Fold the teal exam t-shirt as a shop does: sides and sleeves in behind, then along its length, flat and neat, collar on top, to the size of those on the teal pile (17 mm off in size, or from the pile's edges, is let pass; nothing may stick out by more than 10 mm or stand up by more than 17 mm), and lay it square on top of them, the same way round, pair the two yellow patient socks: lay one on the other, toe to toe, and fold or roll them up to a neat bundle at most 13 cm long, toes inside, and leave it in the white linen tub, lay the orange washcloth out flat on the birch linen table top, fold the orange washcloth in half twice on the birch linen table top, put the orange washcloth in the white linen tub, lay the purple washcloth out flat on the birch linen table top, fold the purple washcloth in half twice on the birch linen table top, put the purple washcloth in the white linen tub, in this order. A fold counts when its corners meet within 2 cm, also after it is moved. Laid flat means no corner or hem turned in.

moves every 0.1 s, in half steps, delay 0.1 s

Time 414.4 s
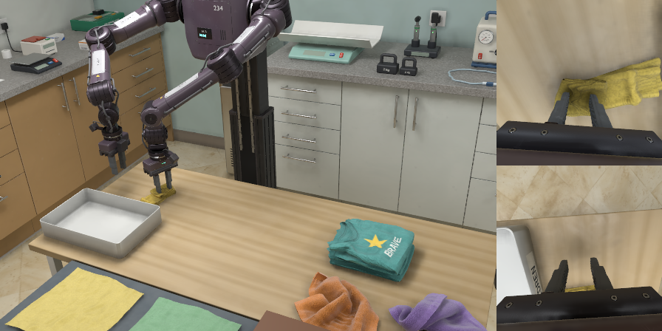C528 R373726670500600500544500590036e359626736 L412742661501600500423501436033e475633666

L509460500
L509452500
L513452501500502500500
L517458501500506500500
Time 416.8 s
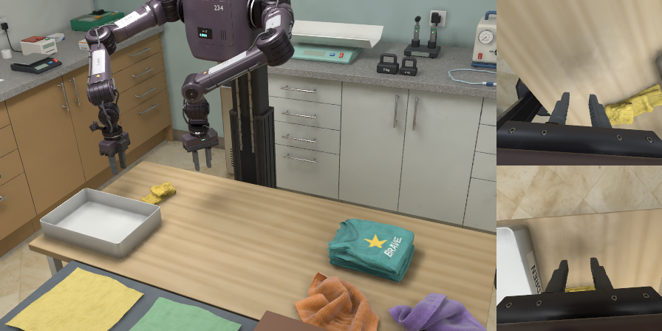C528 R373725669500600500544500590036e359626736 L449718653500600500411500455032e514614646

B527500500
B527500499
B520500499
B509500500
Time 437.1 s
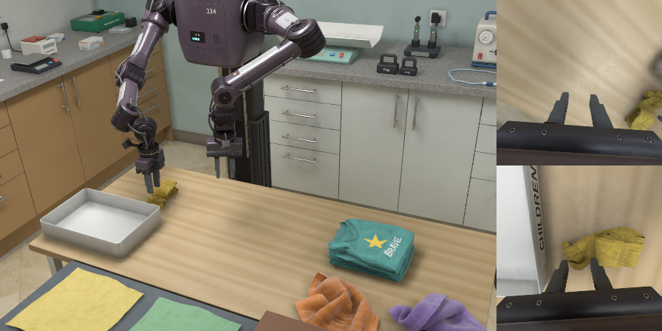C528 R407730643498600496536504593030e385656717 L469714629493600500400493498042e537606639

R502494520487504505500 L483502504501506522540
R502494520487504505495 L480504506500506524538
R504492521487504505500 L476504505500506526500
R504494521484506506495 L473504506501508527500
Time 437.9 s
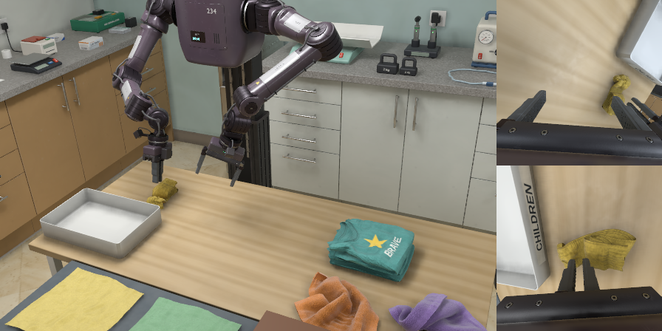C528 R409728651488596475540528588010e377664734 L460716630457590505410457508109e550611645

R507498523483504508500 L464508508502508531500
R507500523483504510500 L461508509503506532500
R507502523481504509500 L457508509507506534500
R507504523482504507500 L453510512507506534500e474530491
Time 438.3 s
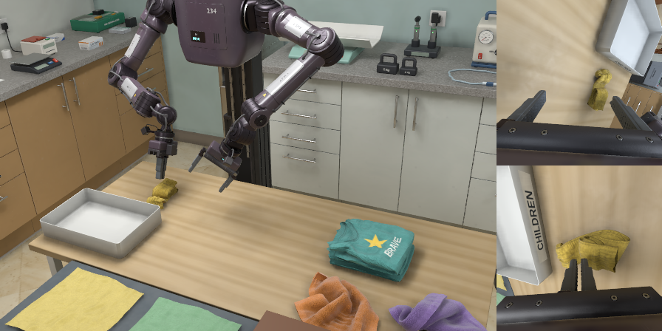C528 R411727656481591463540541582005e370663742 L452718632437577510423437512109e551616646

R507506523483504508500 L449512513505506533500e469536491
R509508519483502508500 L449514513505506533500
R509510519483502508500 L449514513506506531500
R509510519484504506500 L449514513505506528500
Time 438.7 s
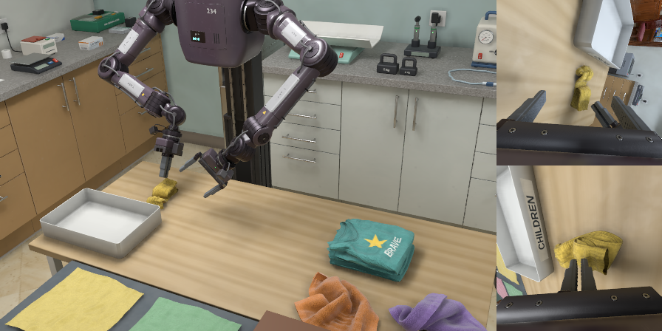C528 R413729660474584452539554574005e363656741 L441721634421558517443419511109e545624645

R509512519486504507500 L449516513505504528500
R509514519486502507500 L451514511506504527500
R505512518489502506500 L455512513505504524500
R504512515489502506500 L458512512504504521500
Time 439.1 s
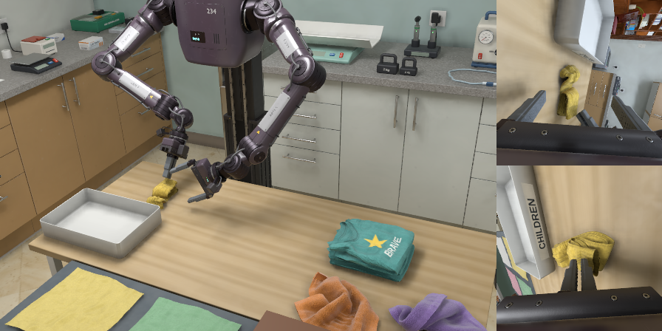C528 R415732664469576444537565567005e361648731 L430725636411539523462408509109e536637646

R507510514491502505500 L463512510503504519500
R504506511494500504500 L473508506501502512500
L489502506500500504500
hold
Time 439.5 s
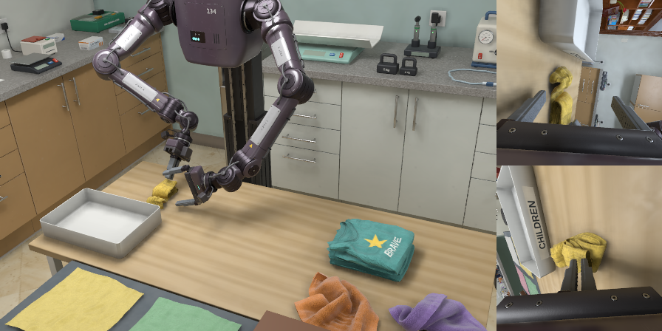C528 R416734666465572439536570562005e364645724 L422727637407527526474404508109e528647649

L501498503
hold
hold
hold
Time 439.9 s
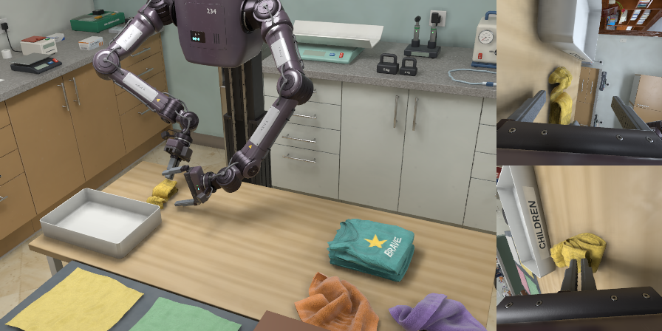C528 R416734666465571439535570562005e364644723 L422727638407526526475403508109e528647649

L497498503
hold
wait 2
R499502502
R499506502 L499502502
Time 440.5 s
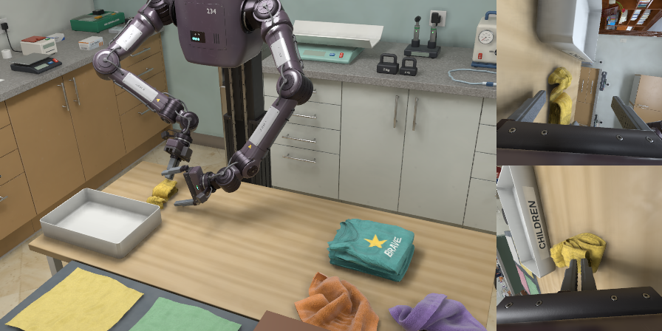C528 R416734666465571439535570562005e364644724 L421727638407526526475403508109e528647649

R501510503 L498504504
R499510502
R499510502 L498502504
R500510500 L498504504
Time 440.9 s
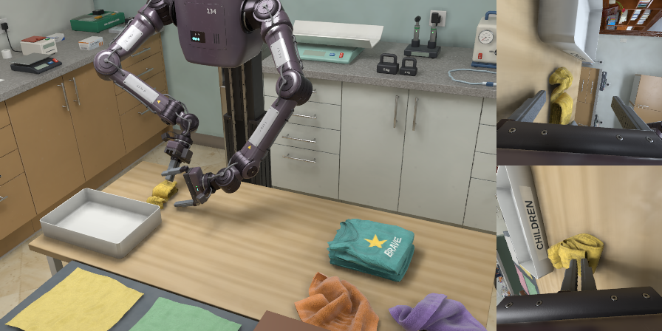C528 R416736666465571439535570562005e365645723 L421728638407526526475403508109e527648649

R500510500 L496504505
R499510502497502501500 L496502505
R499510502 L496502505
R501508503500500500500 L494502504
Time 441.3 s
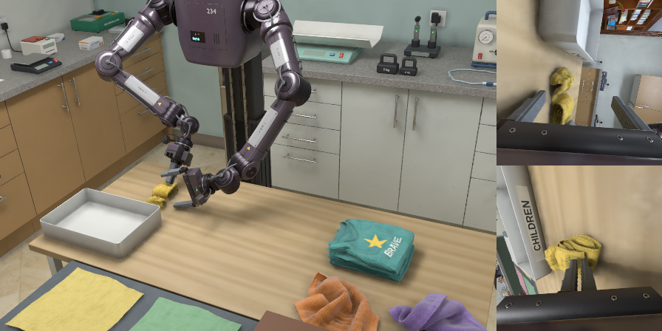C528 R416739666464571439535571561005e366646722 L420729638407526526475403507109e526648650

R499508502 L491502505
R499506502 L491502507
R499504502 L491500507
L491498507
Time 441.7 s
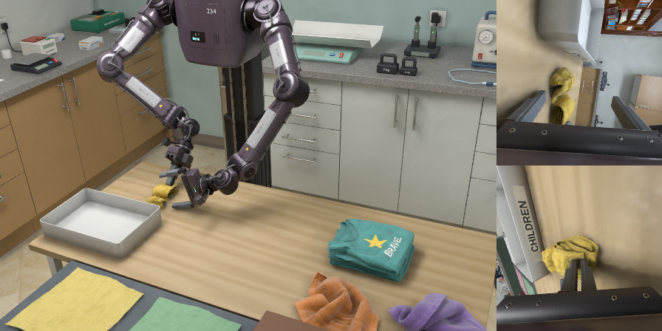C528 R416741666464571439535571561005e367646721 L419730639407526526475403508109e525649650

L489498506
L489500506
L489500506
L489498506
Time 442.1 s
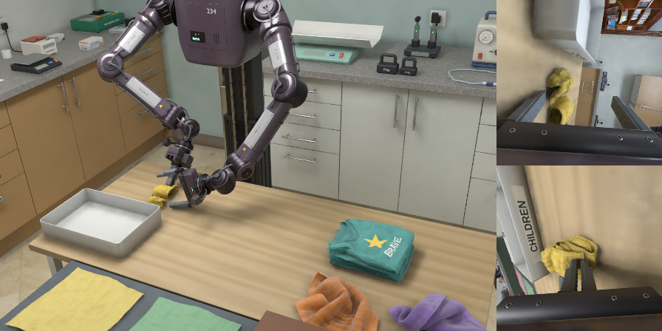C528 R416741666464571439535571561005e367646721 L416730640407526526475403508109e524650650

L489498504
L489498504
L489498506
L489498506
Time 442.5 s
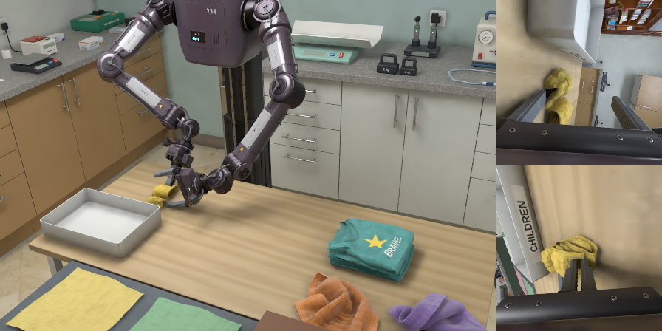C528 R416741666464571439535571561005e367646721 L414730641407526526475403507109e522651650

L489498504
L489498504
R501500503 L491498507
L491498507
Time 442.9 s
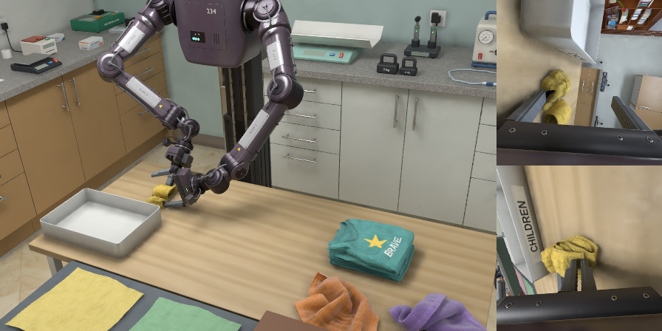C528 R416741666464571439535571561005e367646721 L411730641407526526475403508109e520651651

L489498506
R499500502 L489498506
L489498506
L489498504
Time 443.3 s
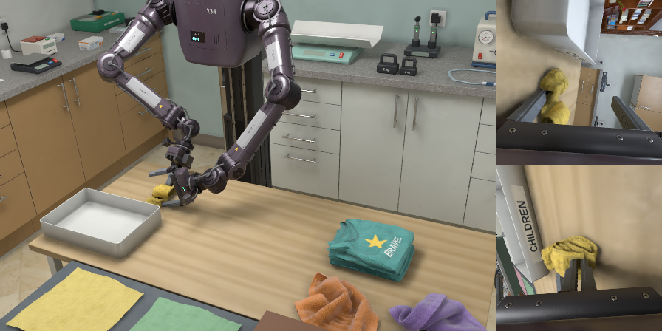C528 R416741666464571439535571561005e368647721 L409730642407526526475403508109e519652651

L489498504
L489498504
L489498506
L491498507
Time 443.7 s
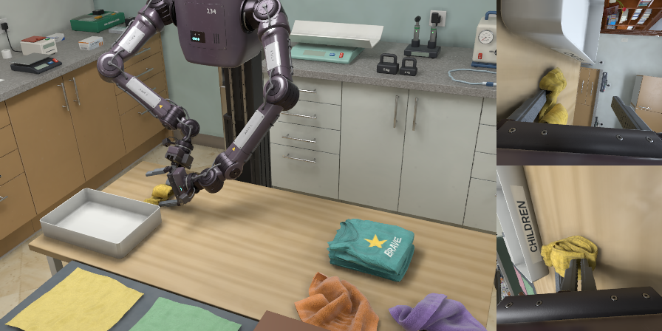C528 R416741666464571439535571561005e368647721 L407730643407526526475403508109e517652651

L491498507
L489498504
L489498504
L489498504
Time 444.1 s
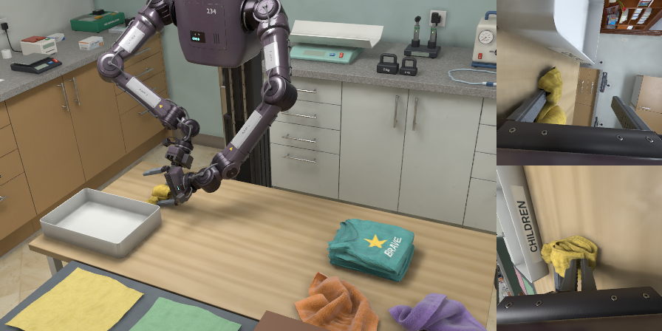C528 R416741666464571439535571561005e368646721 L404730643407526526475403508109e516653651

L491498507
L493498506
hold
hold
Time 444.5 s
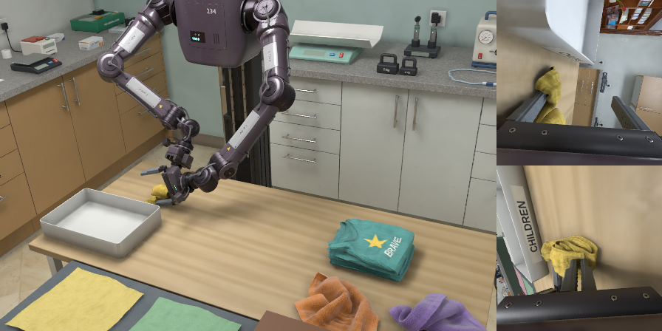C528 R416741666464571439535571561005e368646721 L402730644407526526475403508109e514653652

L497498503502500501500
L492498503
L489498504
L489496504
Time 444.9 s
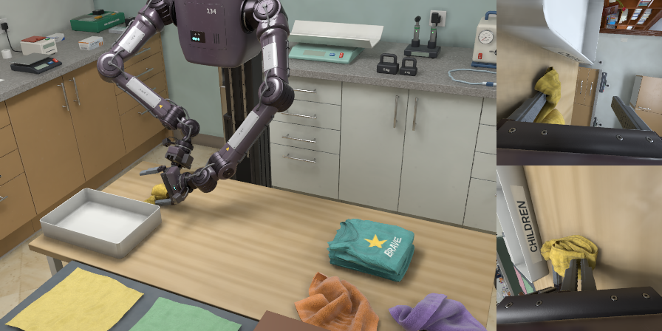C528 R416741666464571439535571561005e368646721 L401730644407525527475403507109e513653652

L489494504
L489494506
L490492509
L492490508
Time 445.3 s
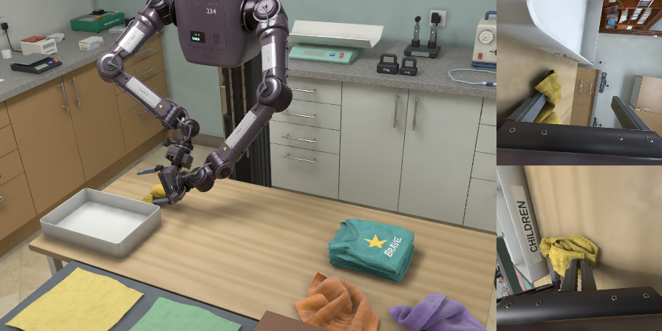C528 R416741666464571439535571561005e368646721 L399730645407525527475403507109e512653652

L493490506501500503500
L492490508
L494490508
L496490505
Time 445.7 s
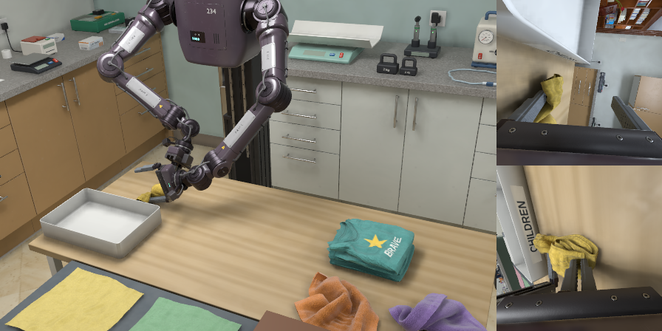C528 R416741666464571439535571561005e368647721 L397728646407524527476403506109e512653652

hold
hold
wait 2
L501500503499502502500
L504502502499504502500
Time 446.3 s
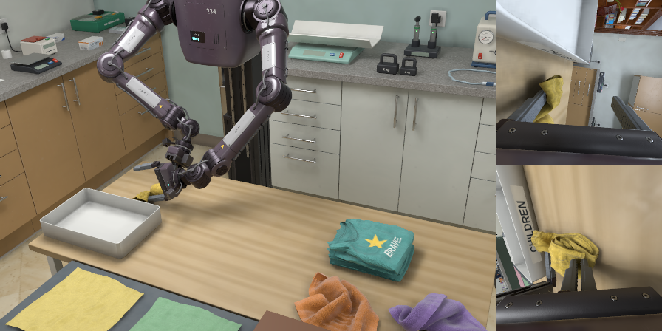C528 R416741666464571439535571561005e368647721 L396727646407524527477403506109e512653652

L504504500500506500500
L506506496500508500500
L509508495500510500500
L509508495498508499500
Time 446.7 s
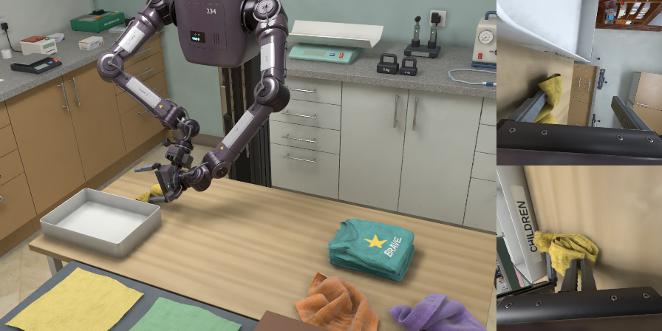C528 R416741666464571439535571561005e368647721 L397728646408524531478403507109e510653652

L508508492498506499500
L506508492500506500500
L503504497
hold
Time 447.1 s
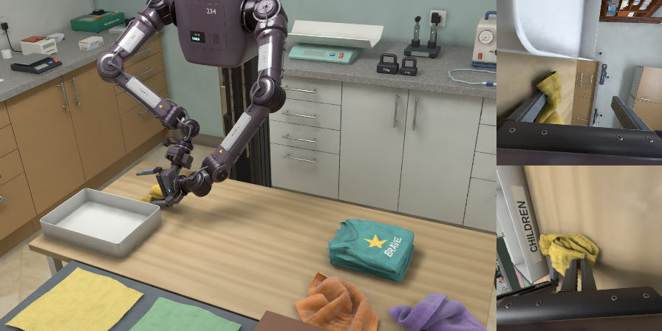C528 R416741666464571439535571561005e368647721 L399730644410524536478403509109e506654653

hold
L501500503498500499495
L501502503499500497500
L503504503498500495495
L505508502498500495500
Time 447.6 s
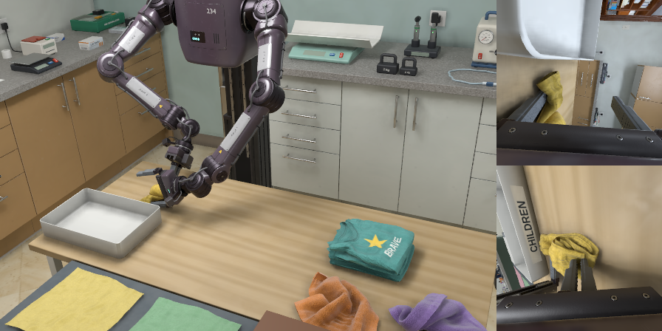C528 R416741666464571439535571561005e368646721 L399731644410525536477403509108e506654653

L505512502499500493500
L504510502497500492495
L505512502
L504508502498500495495
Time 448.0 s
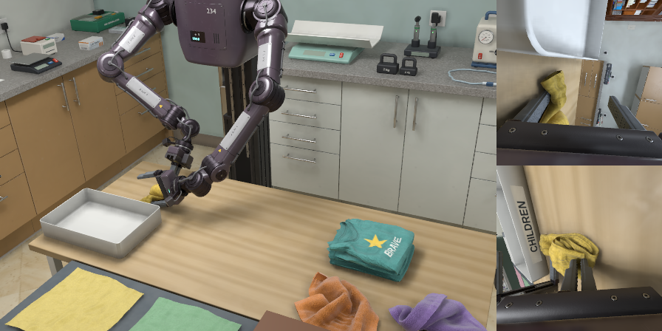C528 R416741666464571439535571561005e368646721 L399732644411529536473404511097e506653652

hold
L502502501498500499495
hold
L501496503500500500495
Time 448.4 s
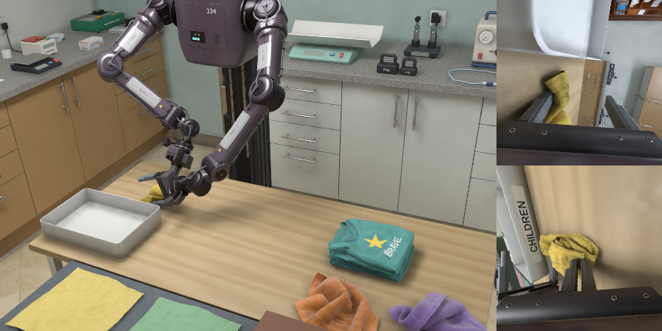C528 R416741666465571439535571561005e368647721 L400734644412531535471405512086e506653652

hold
L498498504500500500495
L498498504
L501498503500500500495
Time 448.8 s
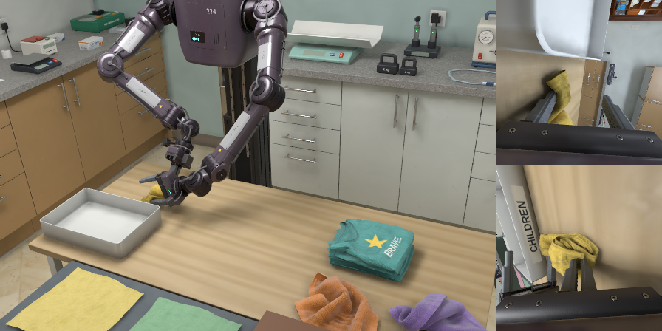C528 R416741666464571439535571561005e368647721 L400733644412531535471405512076e506652652

hold
L501498503500500500495
L501498503498500499500
L503502503497500497495
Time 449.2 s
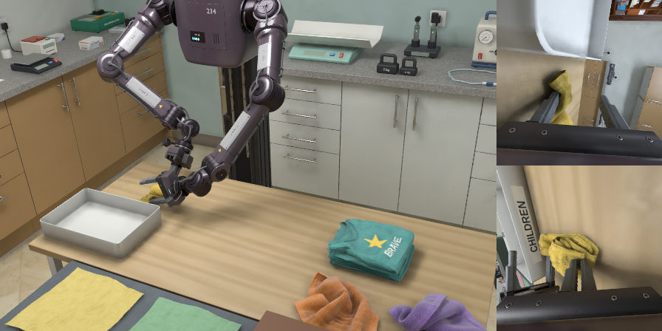C528 R416741666464571439535571561005e367646721 L400733644412531535471405511066e506652652

L503504503496500494500
L505508504497500492495
L507510505496500489500
L507510505496500489495
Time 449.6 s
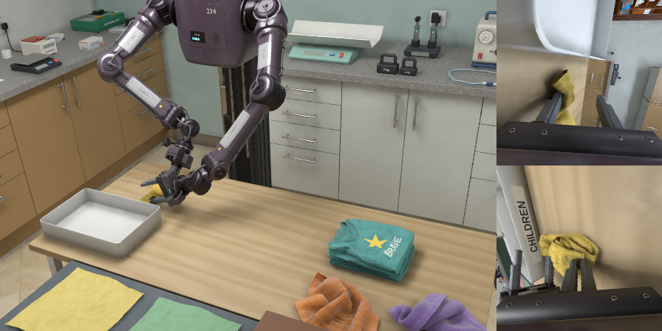C528 R416741666464571439535571561005e368646721 L400735644413535535467406513056e507651650

L507508505496500489500
L506506507497500492495
L504504502498500495500
L503502503499500497495
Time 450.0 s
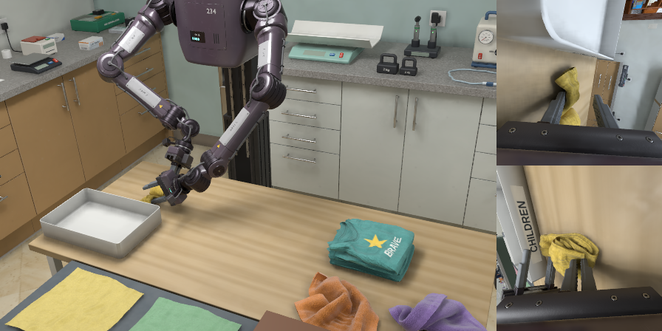C528 R416741666464571439535571561005e368646721 L401737645416542534461409516046e507649649

hold
L501498503500500500495
hold
L501498503500500500495
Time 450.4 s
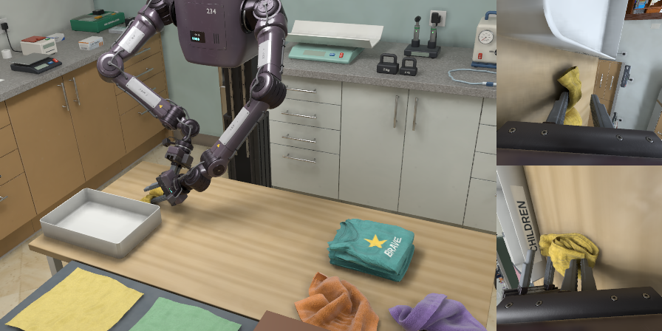C528 R416741666464571439535571561005e368647721 L402737645416544533460410516036e507648648

hold
L502498501498500499495
hold
L501498503500500500495
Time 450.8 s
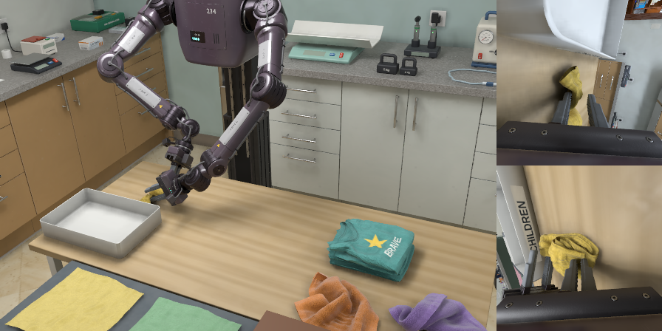C528 R416741666464571439535571561005e368647721 L402737645417544533459410517026e507648648

hold
L499498502500500500495
hold
L501498503500500500495
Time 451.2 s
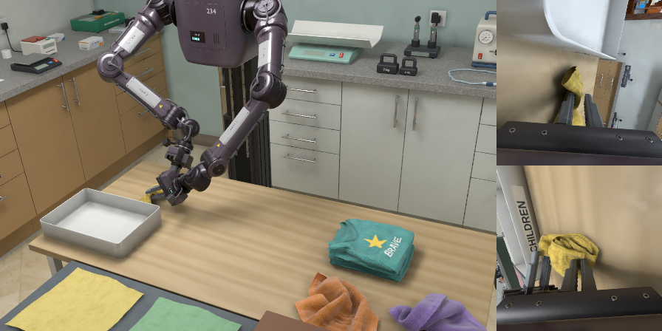C528 R416741666464571439535571561005e368647721 L402737645417544533459410517016e507648648

hold
L501498503500500500497
hold
L499498502500500500497
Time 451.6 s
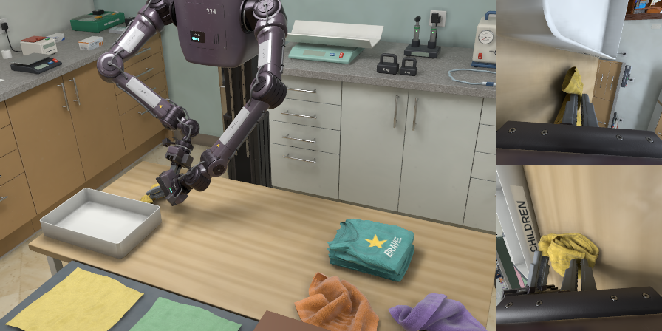C528 R416741666464571439535571561005e368647721 L402737645417544533459410516006e507648648

hold
hold
hold
hold
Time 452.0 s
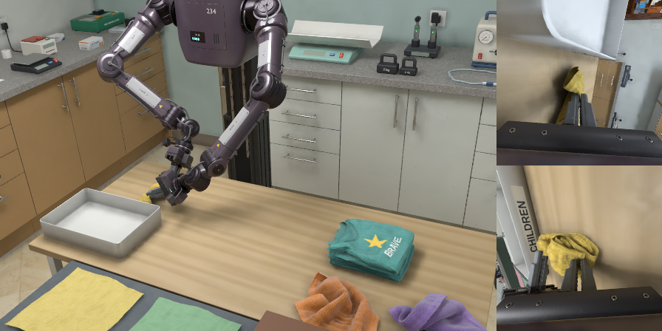C528 R416741666464571439535571561005e368647721 L401737645417544533459410516003e507648648

L501500503500500500504
hold
L501498503
hold
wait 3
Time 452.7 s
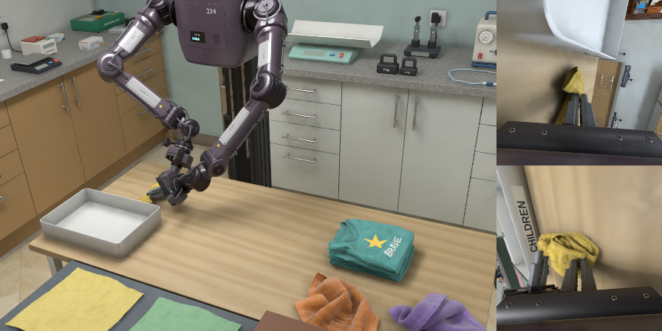C528 R416741666464571439535571561005e368647721 L402737645417544534459410516003e507648648

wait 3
L502496501489508504500e487494499
L504496502478514510500
L501494503476516511500
L502494505476516511500
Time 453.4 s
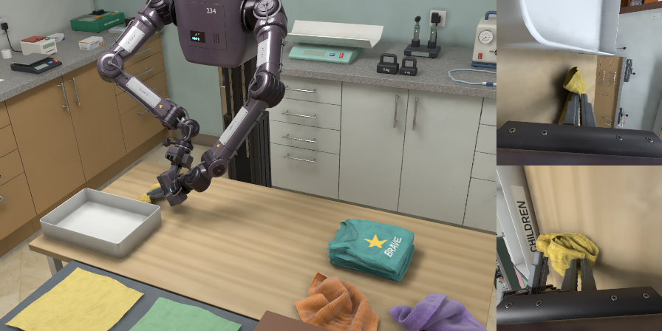C528 R416741666464571439535571561005e368646721 L402737645417544535465411528003e506647648

L503494503476516511500
L503496503476516511500
L503496503475516513500
L503496503475516513500
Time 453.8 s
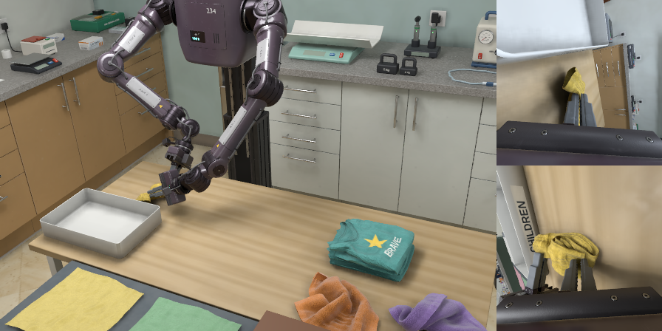C528 R416741666464571439535571561005e368646721 L402736645418543537477415548003e505646647

L505496504476516511500
L505494504474516510500
L505496504473518512500
L503496503475518513500
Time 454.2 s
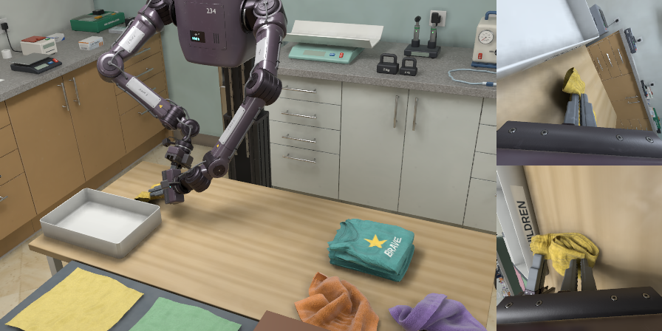C528 R416741666464571439535571561005e368646721 L403736646418543539492425566003e504645646

L505496504476516511500
L504496506473516512500
L504496506473518512500
L505494504473518512500e498500499
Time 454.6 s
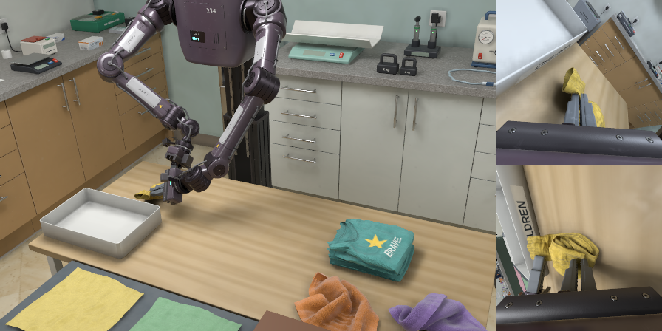C528 R416741666464571439535571561005e368646721 L404735646420543541508440579003e502643646

L505494504475518513500
L505496504475518513500
L505496504474516515500e499504502
L504496506475516517500
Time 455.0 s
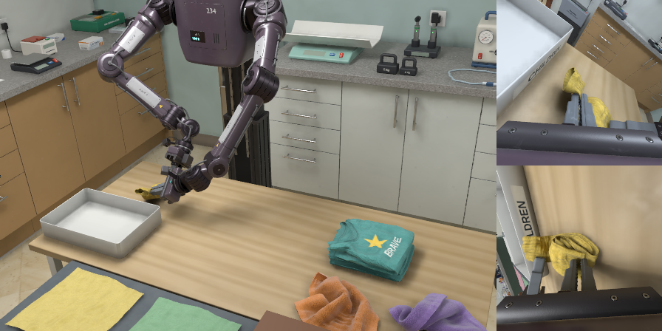C528 R416741666464571439535571561005e368646721 L405735647421544543525458588003e502642645

L506496507475518517500
L506496507476518516500
L504494506476518516500e499504502
L506494507475518517500
